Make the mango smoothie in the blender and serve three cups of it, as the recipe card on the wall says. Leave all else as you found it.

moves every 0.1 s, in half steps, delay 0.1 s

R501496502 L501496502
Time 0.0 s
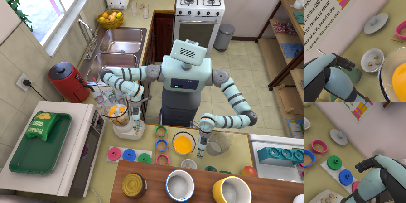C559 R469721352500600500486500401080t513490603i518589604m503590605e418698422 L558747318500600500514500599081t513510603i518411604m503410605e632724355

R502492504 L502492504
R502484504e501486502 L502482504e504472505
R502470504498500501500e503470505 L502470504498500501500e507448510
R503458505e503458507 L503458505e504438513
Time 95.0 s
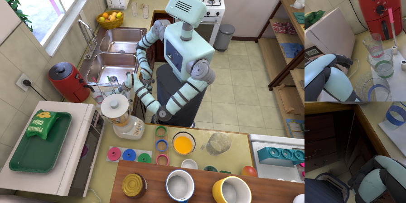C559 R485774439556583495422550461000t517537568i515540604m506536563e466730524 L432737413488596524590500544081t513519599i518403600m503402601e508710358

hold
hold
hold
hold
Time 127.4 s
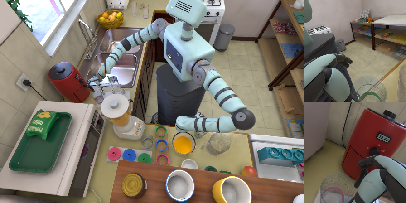C559 R384737427489593466405500530080t513482599i518597600m503598600e440704504 L565738351550585481463501407081t513521597i518400598m504399599e590662325

hold
hold
hold
hold
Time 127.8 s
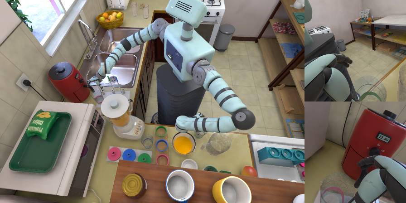C559 R384737427489593465405500530080t513482599i518597600m503598600e440704504 L565738351550585481463501407081t513521597i518400598m504399599e590662325

hold
hold
hold
hold
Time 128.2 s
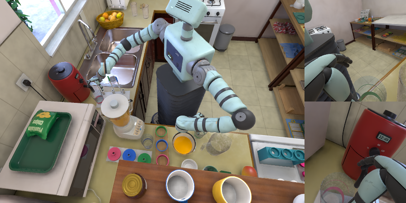C559 R384737427489593465405500530080t513482599i518597600m503598600e440704504 L565738351550585481463501407081t513521597i518400598m504399599e590662325

hold
hold
hold
hold
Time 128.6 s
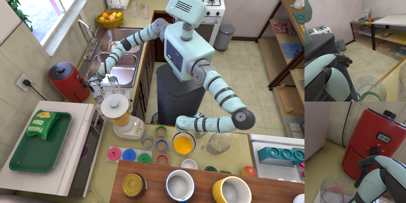C559 R384737427489593465405500530080t513482599i518597600m503598600e440704504 L565738351550585481463501407081t513521597i518400598m504399599e590662325

hold
hold
hold
hold
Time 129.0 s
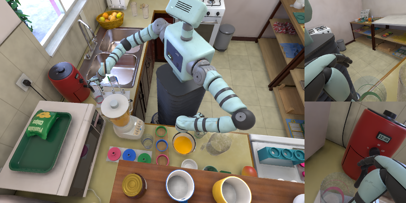C559 R384737427489593465405500530080t513482599i518597600m503598600e440704504 L565738351550585481463501407081t513521597i518400598m504399599e590662325

R500508500
R497518494
R496530490
R496540487
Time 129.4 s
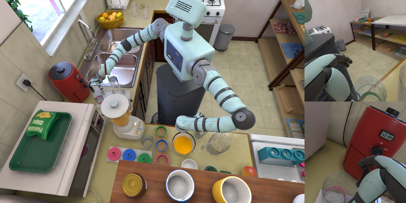C559 R383740426489593465405500530080t513482599i518597600m503598600e441705503 L565738351550585481463501407081t513521597i518400598m504399599e590662325

R496540487
R497534489
R500526492
R499516496
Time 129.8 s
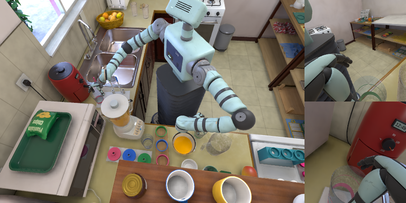C559 R382749422489593466405500530080t513482599i518597600m503598600e442708499 L565738351550585481463501407081t513521597i518400598m504399599e590662325

R500506500499500499500
hold
hold
hold
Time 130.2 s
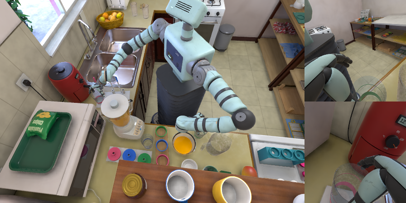C559 R382751422490593465405500530080t513482599i518597600m503598600e443709498 L565738351550585481463501407081t513521597i518400598m504399599e590662325

hold
hold
hold
hold
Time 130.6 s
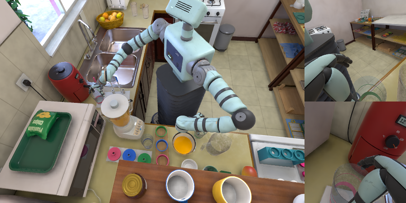C559 R382751422490593465405500530080t513482599i518597600m503598600e443709498 L565738351550585481463501407081t513521597i518400598m504399599e590662325

hold
hold
hold
Rt500504503i500493504m500496503
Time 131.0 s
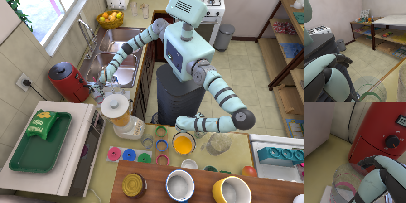C559 R382751422490593465405500530080t513482599i518597600m503598600e443709498 L565738351550585481463501407081t513521597i518400598m504399599e590662325

Rt500505503
Ri500492504m500496503
Rt500508503i500492503m500495503
Rt500507502i500498500m500494502
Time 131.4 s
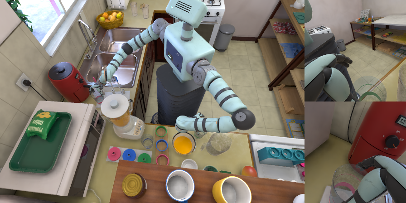C559 R382751422489593465405500530080t513486602i518590604m503594603e443709498 L565738351550585481463501407081t513521597i518400598m504399599e590662325

Rt500502501m500494502
Rm500495501
Rt500498499i500503499m500495500
Rm500496500
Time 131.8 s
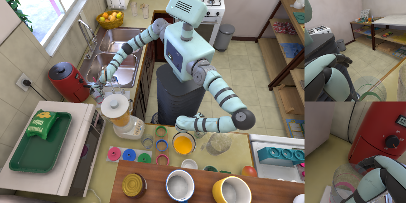C559 R382751422490593465405500530080t513488603i518589603m504587606e443708498 L565738351550585481463501407081t513521597i518400598m504399599e590662325

Rm500496500
Rm500495500
Rt500499500
Rm500495500
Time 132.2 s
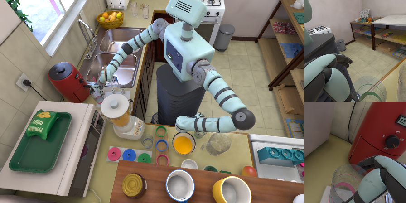C559 R382751422490593465405500530080t513488602i518592603m504582605e443709498 L565738351550585481463501407081t513521597i518400598m504399599e590662325

Rm500495500
Rt500505501i500497501m500499500
Rt500510503i500495502m500499500
Rt500513503i500493502m500498500
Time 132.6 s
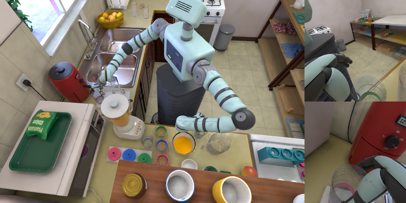C559 R382751422489593465405500530080t513488602i518591603m504580605e443709498 L565738351550585481463501407081t513521597i518400598m504399599e590662325

Rt499510502m500496500
R500498503t499511503i499492503m500490500
Rt499511503i499491503m500487499
Rt500512503
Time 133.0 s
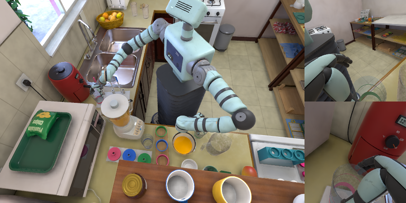C559 R382751422489593465405500530080t513491604i518587605m503581605e443708498 L565738351550585481463501407081t513521597i518400598m504399599e590662325

Ri500491502m500489499
hold
hold
Rt499517504m500493500
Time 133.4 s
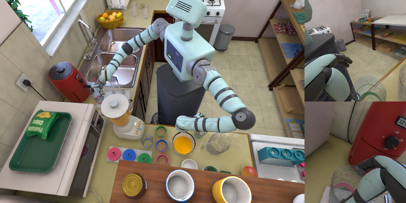C559 R382750422489593465405500530080t513488603i518586605m503579605e442708498 L565738351550585481463501407081t513521597i518400598m504399599e590662325

hold
hold
R503494503
R508486503500498500500
